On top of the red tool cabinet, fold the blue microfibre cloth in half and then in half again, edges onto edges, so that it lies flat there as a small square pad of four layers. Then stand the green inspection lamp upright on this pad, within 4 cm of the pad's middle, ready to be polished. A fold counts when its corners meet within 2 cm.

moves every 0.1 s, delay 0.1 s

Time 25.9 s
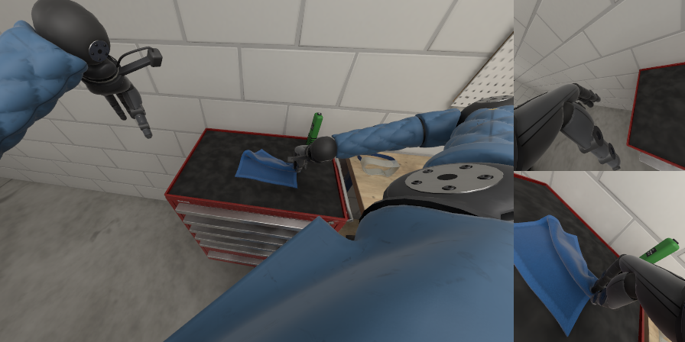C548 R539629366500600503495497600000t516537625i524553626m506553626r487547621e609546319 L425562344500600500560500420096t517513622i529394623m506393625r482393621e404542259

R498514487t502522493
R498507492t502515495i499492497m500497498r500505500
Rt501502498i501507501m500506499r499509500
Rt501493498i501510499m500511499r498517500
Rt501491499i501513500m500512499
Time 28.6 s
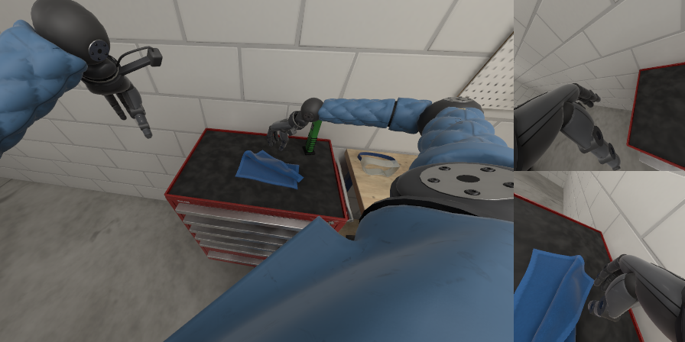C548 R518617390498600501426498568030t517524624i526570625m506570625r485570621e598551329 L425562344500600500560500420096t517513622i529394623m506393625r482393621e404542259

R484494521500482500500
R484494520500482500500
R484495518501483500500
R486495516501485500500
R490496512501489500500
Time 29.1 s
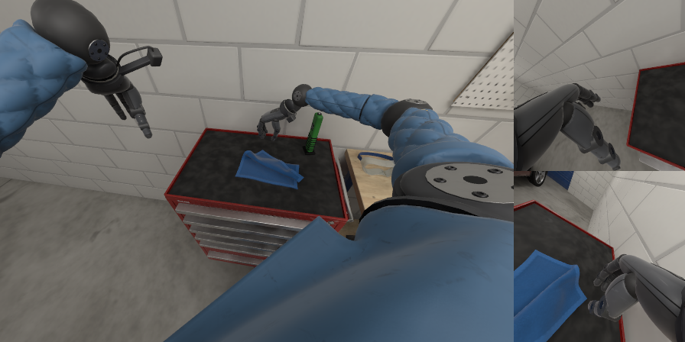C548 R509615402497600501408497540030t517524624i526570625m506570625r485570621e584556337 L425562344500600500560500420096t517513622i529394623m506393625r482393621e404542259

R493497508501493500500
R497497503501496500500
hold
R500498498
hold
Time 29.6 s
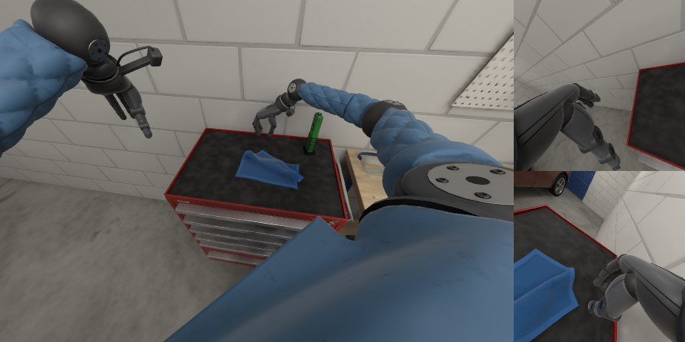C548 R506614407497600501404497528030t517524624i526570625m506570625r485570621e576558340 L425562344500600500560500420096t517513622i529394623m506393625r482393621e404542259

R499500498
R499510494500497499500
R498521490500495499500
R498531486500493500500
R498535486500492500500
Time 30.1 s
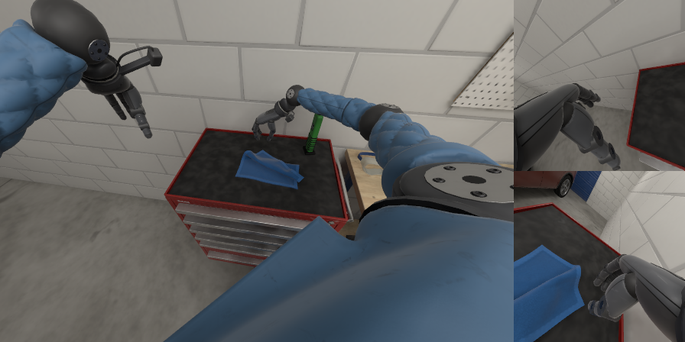C548 R505620405497600501403497523030t517524624i526570625m506570625r485570621e575560340 L425562344500600500560500420096t517513622i529394623m506393625r482393621e404542259

R498533489500494500500
R498527492500496500500
R500521495
R500515497e492505500
R500507498
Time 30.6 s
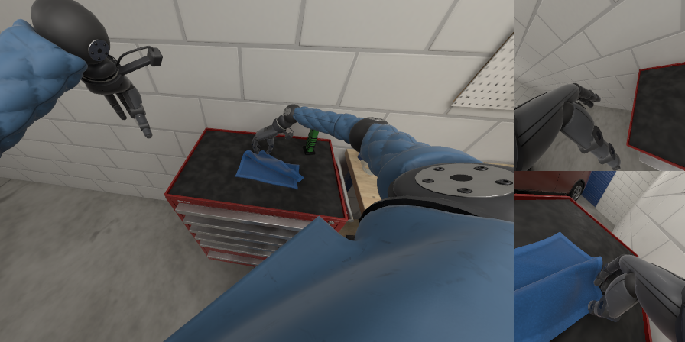C548 R505637401497600500401497515030t517524624i526570625m506570625r485570621e571568339 L425562344500600500560500420096t517513622i529394623m506393625r482393621e404542259

hold
Rt500505500i500495500m500495500r501494500
hold
Ri499494500m500495500r501494500
Rt500505500i499494500m500495500r501494500
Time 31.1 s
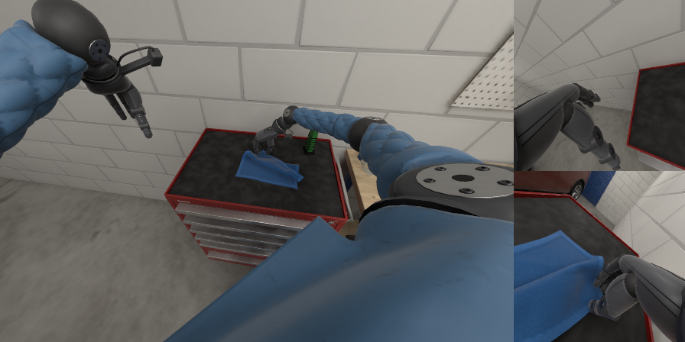C548 R505637401497600500401497515023t517526624i525566625m506566625r486565621e571568339 L425562344500600500560500420096t517513622i529394623m506393625r482393621e404542259

Ri499494500m500495500r501494500
Rt500504500i499494500m500495500r501494500
Rt500505500i499494500m500495500r501494500
Rt500505500i499494500m500495500r501494500
Rt500505500i499493500m500495500r501494499
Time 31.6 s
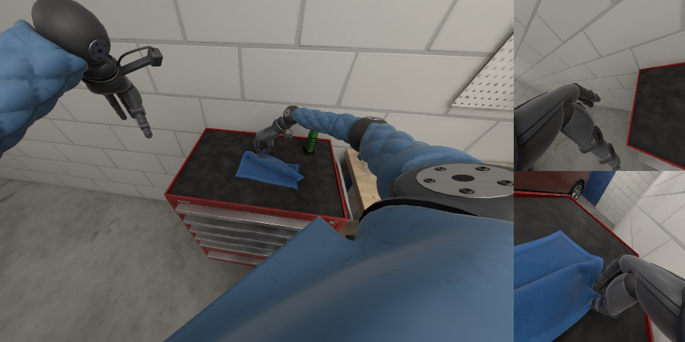C548 R505637401497600500401497515011t517531624i524558625m506558625r487556622e571568339 L425562344500600500560500420096t517513622i529394623m506393625r482393621e404542259

Rt500505500i499493499m500495500r501494499
Rt500506500i499492499m500495500r501494500
Rt500506500m500495500
Rt500502500m500494500r500498500
Rt501507498i500497499m500498499
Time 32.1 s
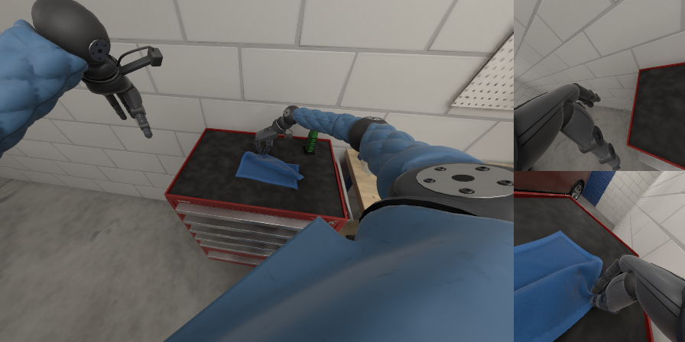C548 R505637401497600500401497515001t516534625i524551625m506552625r487548621e571568339 L425562344500600500560500420096t517513622i529394623m506393625r482393621e404542259

Rt501514496i499493498m500496498
Rt502520494i499490497m500495497
Rt502522493i499489496m500494497
hold
Ri499490496
Rm500493497
hold
R500496496
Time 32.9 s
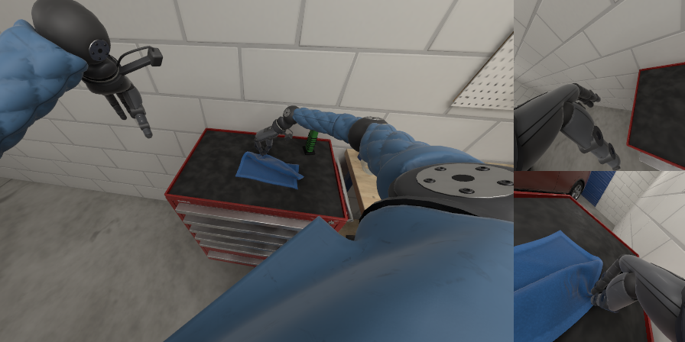C548 R505637401497600500401497515000t516536624i524550625m506552625r487548621e571568339 L425562344500600500560500420096t517513622i529394623m506393625r482393621e404542259

R498486493
R494475489
R492467484
R489468479
R487472476
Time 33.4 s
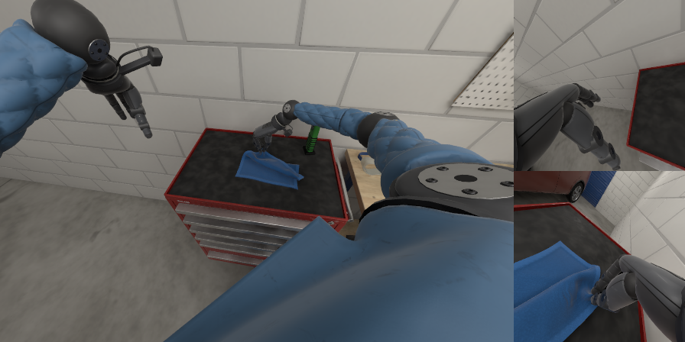C548 R503629397498600500401497515000t516536624i524550625m506552626r487548621e576564338 L425562344500600500560500420096t517513622i529394623m506393625r482393621e404542259

R487480477
R490486482
R494491488
hold
R499498497
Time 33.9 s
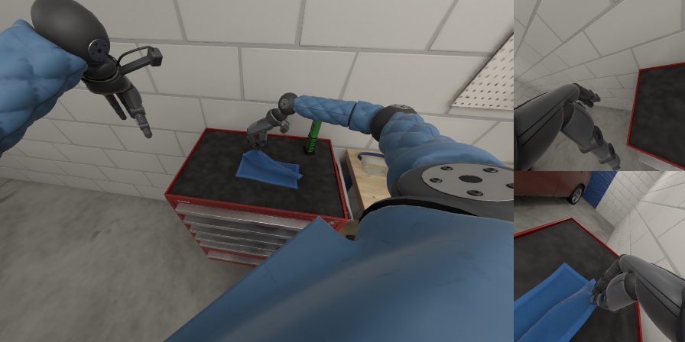C548 R497619387498600500401497515000t516536624i524550625m506552626r487548621e581560338 L425562344500600500560500420096t517513622i529394623m506393625r482393621e404542259

hold
hold
R495503491
R489508483
R486513479
R485516478e495504501
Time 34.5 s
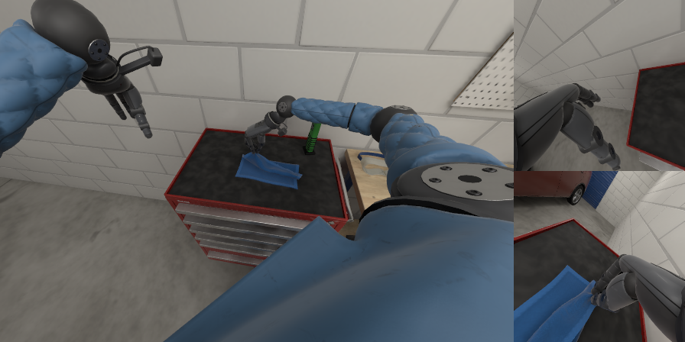C548 R495621384498600500401498515000t516536624i524550625m506552626r487548621e581560337 L425562344500600500560500420096t517513622i529394623m506393625r482393621e404542259

R487519481
R490519485
R494518489
R497514493
R498506496t502513495i500496498m500499498r500505501
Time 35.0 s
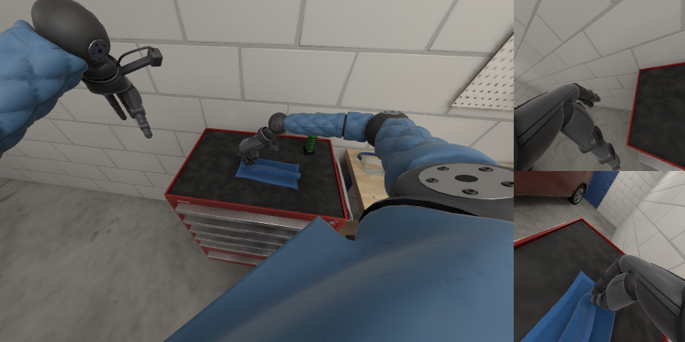C548 R489632375498600500401498515000t516536624i524550625m506552626r487548621e579564337 L425562344500600500560500420096t517513622i529394623m506393625r482393621e404542259

Rt501500498i501510501m500509499r499510500
Rt501490499i502516500m500517500r498521502
Rt501488500i502516501m500514500r499515500
Ri501512500m500509500r499510499
Ri500505499m500502499
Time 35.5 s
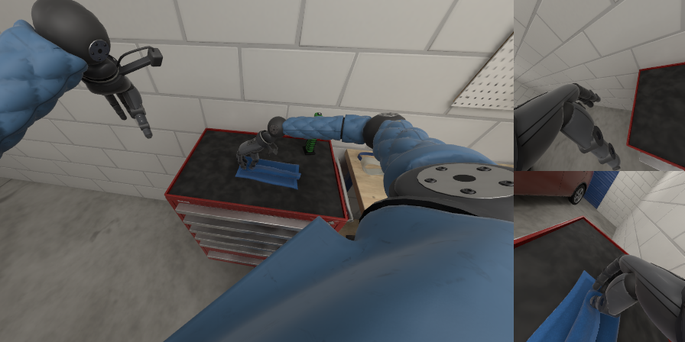C548 R489634375497600500401497515018t517530623i525563625m506566625r486565622e578565337 L425562344500600500560500420096t517513622i529394623m506393625r482393621e404542259

Rt500499500i500501499
Rr500501500
hold
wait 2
R501486500t500496500i500504500m500504500r500504500
R504472502501501500500
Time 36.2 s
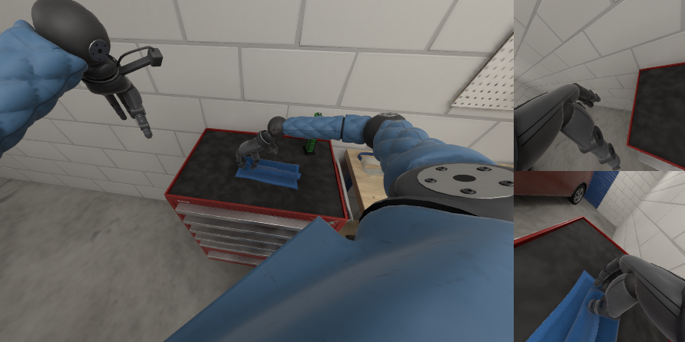C548 R489633375498600500401498515026t517526624i525568625m506568624r486568621e578565337 L425562344500600500560500420096t517513622i529394623m506393625r482393621e404542259

R510465509501504500500
R515467514500506500500
R515476515499506500500
R512486512500505500500
R506493506500503500500
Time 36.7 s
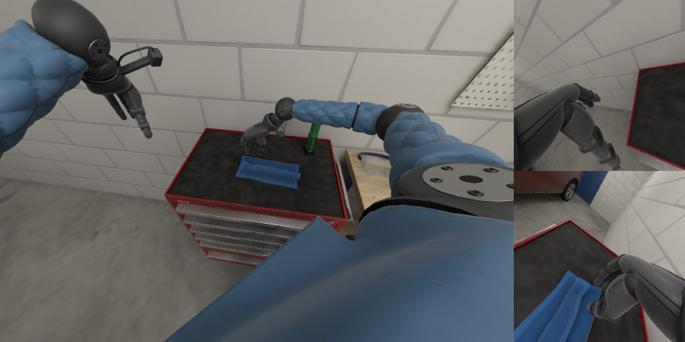C548 R495619382497600501403497523034t517522624i526572625m506572624r485572621e583559337 L425562344500600500560500420096t517513622i529394623m506393625r482393621e404542259

R502496501
hold
hold
R509506500
R519514501
R525521502
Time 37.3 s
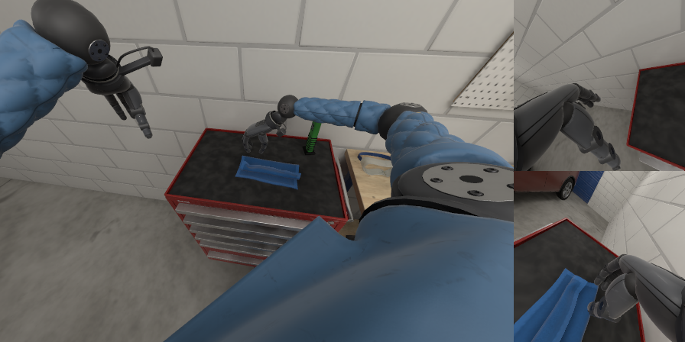C548 R497619383497600501403497525034t517522624i526572625m506572624r485572621e585558336 L425562344500600500560500420096t517513622i529394623m506393625r482393621e404542259

R524525501
R515527499
R505524495
R498515487e499502500
R494506479
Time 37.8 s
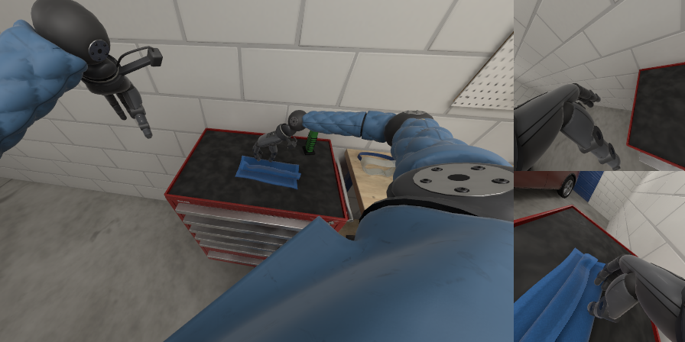C548 R507632384497600501403497525034t517522624i526572625m506572624r485572621e588561333 L425562344500600500560500420096t517513622i529394623m506393625r482393621e404542259

R493499475
R494498474
R493493476
R491486479
R487475489
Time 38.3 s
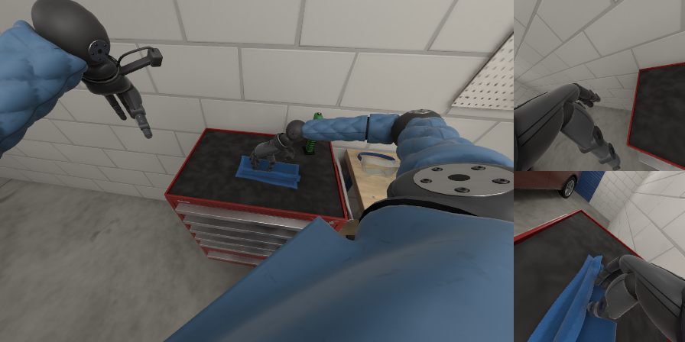C548 R504633372497600501403497525034t517522624i526572625m506572624r485572621e591559332 L425562344500600500560500420096t517513622i529394623m506393625r482393621e404542259

R483467501
R478469511
R476477517
R479484516
R486489511
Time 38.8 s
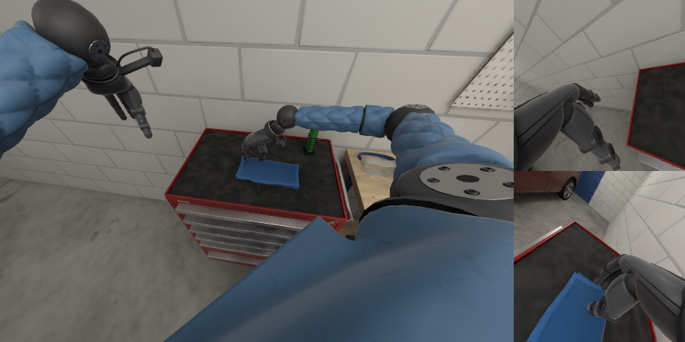C548 R494620374497600501403497525034t517522624i526572625m506572624r485572621e586558336 L425562344500600500560500420096t517513622i529394623m506393625r482393621e404542259

R493494504
hold
hold
hold
R497507498
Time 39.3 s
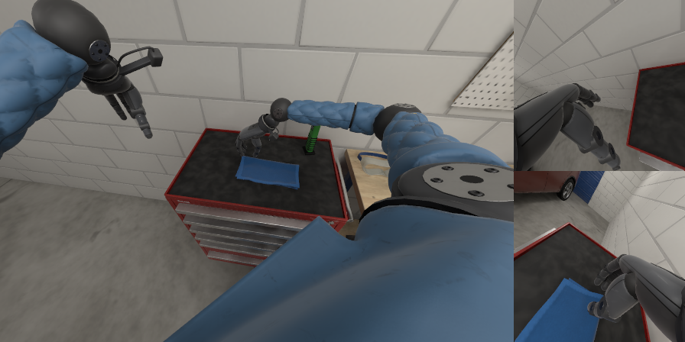C548 R490618377497600501403497525034t517522624i526572625m506572624r485572621e582559337 L425562344500600500560500420096t517513622i529394623m506393625r482393621e404542259

R494517496500499500500
R493526495500498500500
R492529495501498500500e488511502
R494527495e489509502
R497522497
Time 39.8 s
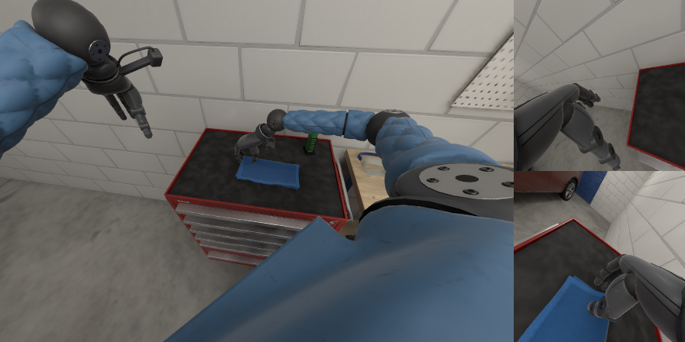C548 R487629376497600500403497523034t517522624i526572625m506572624r485572621e579563338 L425562344500600500560500420096t517513622i529394623m506393625r482393621e404542259

R499517498500499500500
R499511498
R500505498
hold
Rt500504500i500498500m500498501r500498500
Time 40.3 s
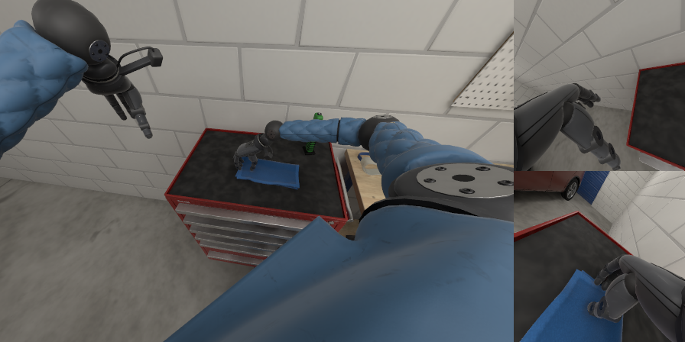C548 R486637376497600501402497522034t517521624i526572625m506572624r485572621e576566338 L425562344500600500560500420096t517513622i529394623m506393625r482393621e404542259

R500501498t500506500i500495500m500496501r500495500
hold
Rt500505500i500495500m500495500r500495500
Rt500505500i500495500m500494500r500495500
Ri500495500r500495500
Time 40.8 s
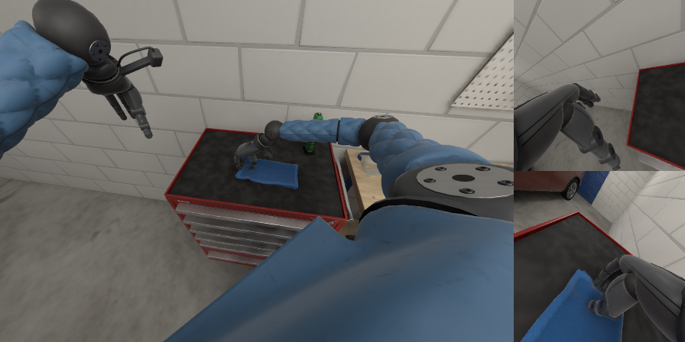C548 R486637376497600501402497522025t516526624i525567625m506567625r486567621e576566338 L425562344500600500560500420096t517513622i529394623m506393625r482393621e404542259

Rt500505500i500495500m500495500r500495500
Rt501505500i500495500m500495500r500495500
Rt501505500i500495500m500495500r500495500
Rt500506500i499494500m500495500r500495500
Rt500506500i499494500m500495500r500495500
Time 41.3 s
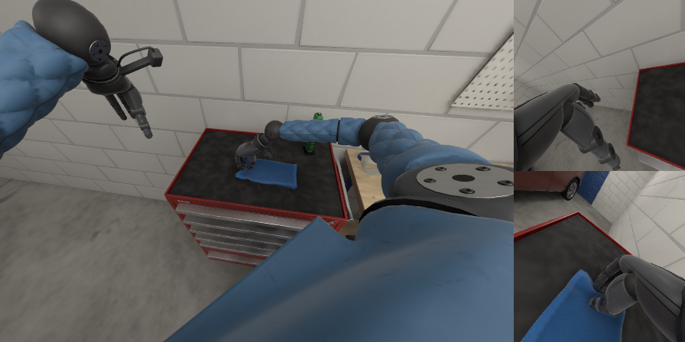C548 R486637376497600501402497522013t516531624i525560625m506559625r486559621e576566338 L425562344500600500560500420096t517513622i529394623m506393625r482393621e404542259

Rt500507500i499494500m500494500r500495500
Rt501508499i499493499m500494499r500495500
Rt501503499i499492499m500493499r500495500
Ri499492498m500495499r500495500
Rt501512497i499494498m500497498r500495500
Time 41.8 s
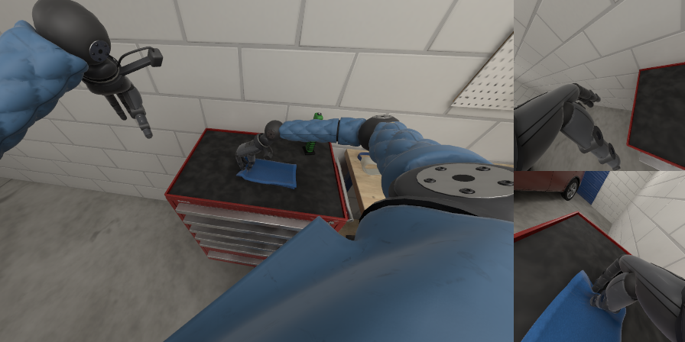C548 R486636376497600501402497522005t516533625i524555626m506554626r487552621e576566338 L425562344500600500560500420096t517513622i529394623m506393625r482393621e404542259

Rt502519495i499492497m500496498
Rt502524493i499490496m500495497
hold
Ri499489495
Rm500493497
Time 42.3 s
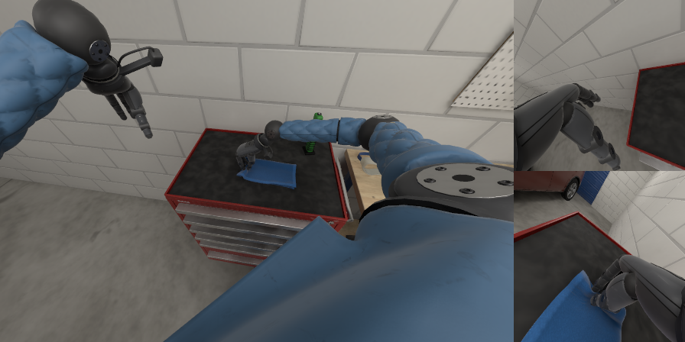C548 R486637376497600501402497522003t516535625i524553626m506554625r487548621e576566338 L425562344500600500560500420096t517513622i529394623m506393625r482393621e404542259

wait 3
Rt503521493
R502501498
R506491497
R513480495
R523471493
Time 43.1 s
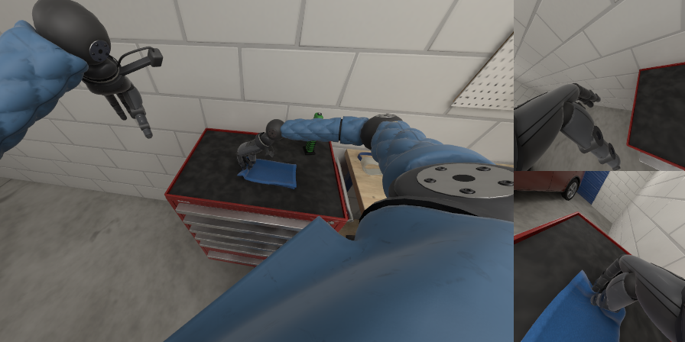C548 R488634375497600501402497522002t516536625i524554625m506555626r487548621e578566337 L425562344500600500560500420096t517513622i529394623m506393625r482393621e405542259

R532468491
R537473489
R538479489
R531486491
R522490494
